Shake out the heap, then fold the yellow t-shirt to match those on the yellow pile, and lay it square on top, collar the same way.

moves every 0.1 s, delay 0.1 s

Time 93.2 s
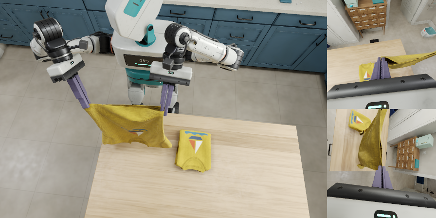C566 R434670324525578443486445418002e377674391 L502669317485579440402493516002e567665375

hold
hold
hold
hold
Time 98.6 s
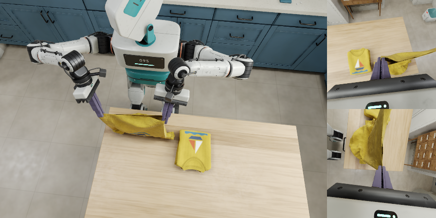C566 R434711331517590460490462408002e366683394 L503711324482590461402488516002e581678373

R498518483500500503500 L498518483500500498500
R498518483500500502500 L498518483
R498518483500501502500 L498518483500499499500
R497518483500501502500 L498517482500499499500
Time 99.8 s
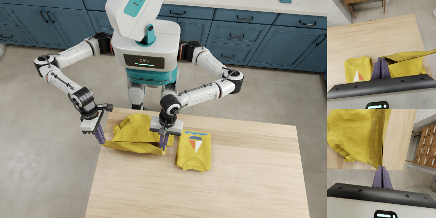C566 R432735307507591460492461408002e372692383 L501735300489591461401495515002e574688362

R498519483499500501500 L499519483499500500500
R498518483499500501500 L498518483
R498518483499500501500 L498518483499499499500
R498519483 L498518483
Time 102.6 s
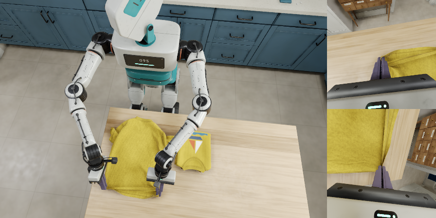C566 R427783261502587450493451413002e398719364 L497783254491586450401498514002e546717348

hold
R500502499 L500502499
R500504498500500500515 L500504498500500500516
L502504498
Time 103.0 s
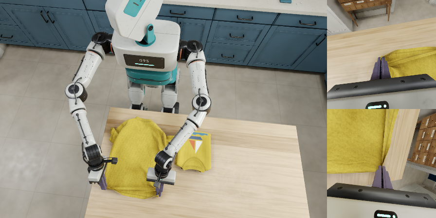C566 R427784261502587451493451413002e398719364 L497784254491586450401498514002e546717348

R500502499 L505503499
hold
hold
hold
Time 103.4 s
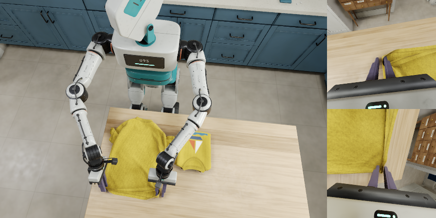C566 R427784260502587450493450413017e399720364 L498785253491586450401497514018e547718348

R500502500 L500499499
R500500498 L500497497
R500497495 L499494494
R499492492 L498491492
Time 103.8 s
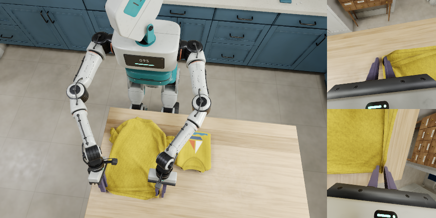C566 R427784260502587451493451413017e399720363 L498784252491586450401498514018e546718348

R499487491 L499488491
R499483492 L499484492
R500482494 L500482493
R499488496 L499488496
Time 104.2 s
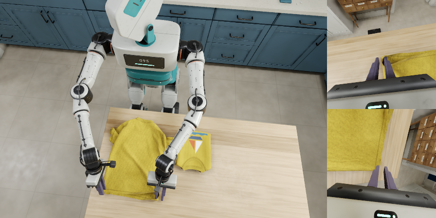C566 R427779256502587451493451413017e405718362 L498779249491586451401497514018e541717348

hold
hold
hold
hold
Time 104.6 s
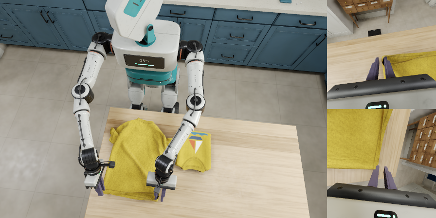C566 R426776255502587451493451413017e407717362 L497776248491586451401498514018e539715348

hold
hold
hold
hold
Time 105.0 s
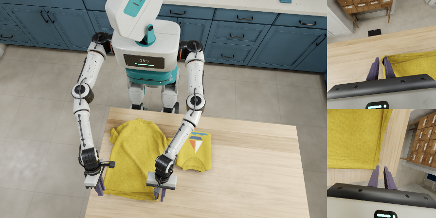C566 R426776255502587451493451413017e407717362 L497776248491586450401498514018e539715348

hold
hold
hold
hold
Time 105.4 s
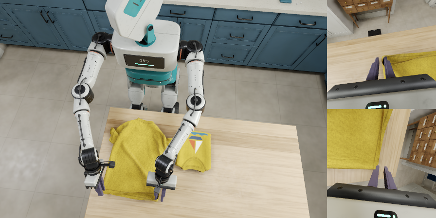C566 R426776255502587451493451413017e407717362 L497776248491586450401498514018e539715348

hold
L499499502502501499503
L498498505504501499505
L497496508505500499500
L498494509506500499503
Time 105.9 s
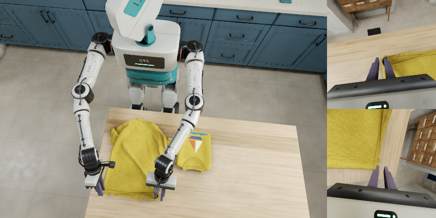C566 R426776255502587451493451413017e407717362 L497776249491588453401498514021e537715348

L498492508506500499500
L499491508505500499500
L500490507504500499500
L501489505503500499500
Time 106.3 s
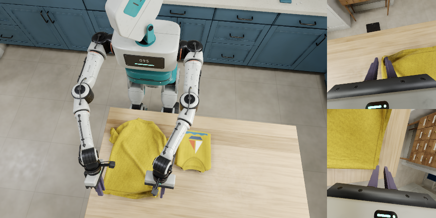C566 R426776255502587451493451413017e407717362 L496772253492592461401498514024e531713348

L500489505503500499500
L499489505503500499500
L500491504502500499500
L500494503502500500500e486498504
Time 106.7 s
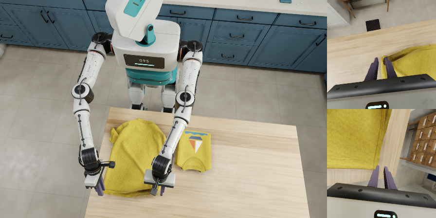C566 R426776255502587451493451413017e407717362 L496767255494593465401498514024e525710349

L501498502e488499504
Le495500501
hold
hold
